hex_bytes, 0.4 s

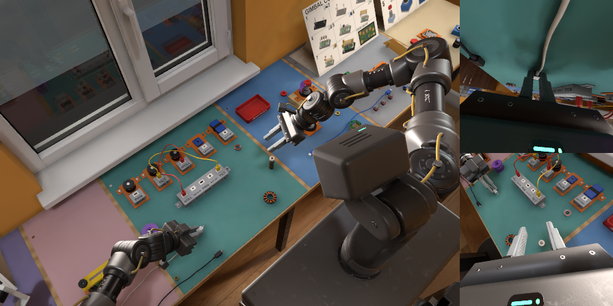R 85 969 692, -70 70 -14, -20 -1 98, 40. L -168 1114 440, 50 71 50, -70 1 71, 13. Base. Camera 1130, -4 83 56, 100 5 0

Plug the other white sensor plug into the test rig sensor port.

800800800800800800A3577C7F17837FB858876FFF800800800
